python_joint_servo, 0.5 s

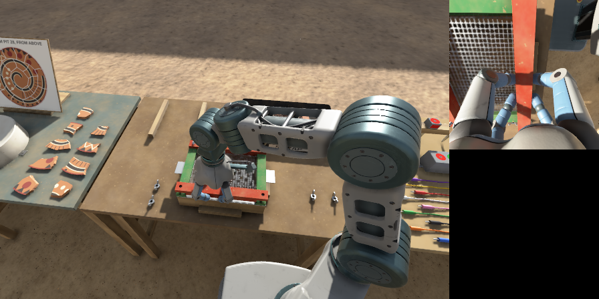R joints 35 -102 18 102 0 60 -70, 341 256 96, 0 0 -100, -74 67 0, 42, tips 0 -30 156, 31 0 157, 0 31 157, -30 0 157. Torso joints 520. Base. Head 9 50. Camera 16 175 688, 64 10 -77, 16 -99 0
arm.servo_j([0.613, -1.787, 0.313, 1.785, -0.008, 1.046, -1.220])
arm.gripper.move(0.042)
arm.move_thumb(0.000, -0.030, 0.156)
arm.move_index(0.031, 0.000, 0.157)
arm.move_middle(0.000, 0.031, 0.157)
arm.move_ring(-0.030, 0.000, 0.157)
torso.move(0.520)
base.move(0.000, 0.000, 0.000)
head.move(0.156, 0.872)

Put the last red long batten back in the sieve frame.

arm.servo_j([0.615, -1.790, 0.336, 1.803, -0.007, 1.006, -1.221])
arm.gripper.move(0.029)
arm.move_thumb(0.000, -0.031, 0.157)
arm.move_index(0.032, 0.000, 0.157)
arm.move_middle(0.000, 0.032, 0.157)
arm.move_ring(-0.031, 0.000, 0.157)
